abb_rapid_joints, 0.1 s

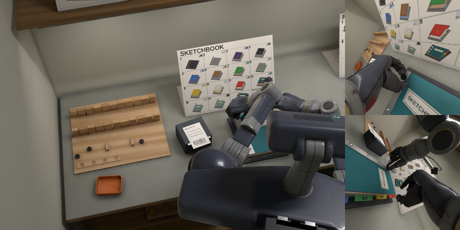R joints 2 49 -19 42 78 -61 -98, 659 26 97, 38 41 -83, 4 89 46, 9, tips 15 30 124, 15 64 126, 6 44 74, -10 40 66, -21 39 60. L joints -12 55 -11 39 -28 -98 97, 629 176 60, 1 0 -100, -15 -99 -1, 22, tips 16 -28 124, 24 -65 125, 6 -65 125, -10 -41 65, -21 -40 58. Torso joints 602. Base. Camera -494 141 1422, 61 18 -77, 23 -97 -4
T_ROB_R: MoveAbsJ [1.8,48.5,-19.0,42.2,78.2,-60.6,-98.1], vmax, fine, tool0;
T_ROB_R: g_MoveTo 9.1;
T_ROB_R: Set_thumb [14.9,29.6,124.2];
T_ROB_R: Set_index [15.2,63.6,125.5];
T_ROB_R: Set_middle [6.4,43.8,74.1];
T_ROB_R: Set_ring [-9.6,40.0,66.2];
T_ROB_R: Set_little [-21.3,39.3,59.6];
T_ROB_L: MoveAbsJ [-11.9,54.9,-11.4,38.6,-27.8,-98.2,96.9], vmax, fine, tool0;
T_ROB_L: g_MoveTo 21.6;
T_ROB_L: Set_thumb [15.7,-28.3,123.9];
T_ROB_L: Set_index [23.9,-65.0,125.3];
T_ROB_L: Set_middle [6.1,-64.9,124.7];
T_ROB_L: Set_ring [-10.3,-40.7,64.6];
T_ROB_L: Set_little [-21.4,-39.8,58.5];
Set_torso [601.6];
Set_base [0.0,0.0,0.0];

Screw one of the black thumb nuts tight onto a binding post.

T_ROB_R: Set_thumb [14.9,29.9,124.2];
T_ROB_R: Set_index [15.5,63.7,125.7];
T_ROB_R: Set_middle [6.4,43.7,74.1];
T_ROB_R: Set_ring [-9.6,40.0,65.8];
T_ROB_R: Set_little [-21.1,39.3,59.7];
T_ROB_L: MoveAbsJ [-12.0,55.4,-11.3,37.7,-27.5,-98.2,97.0], vmax, fine, tool0;
T_ROB_L: g_MoveTo 21.9;
T_ROB_L: Set_thumb [15.6,-28.3,123.9];
T_ROB_L: Set_index [23.7,-65.2,125.3];
T_ROB_L: Set_middle [6.1,-64.7,124.7];
T_ROB_L: Set_ring [-10.3,-40.8,64.8];
T_ROB_L: Set_little [-21.5,-38.8,59.4];
Set_base [-0.1,0.1,0.0];
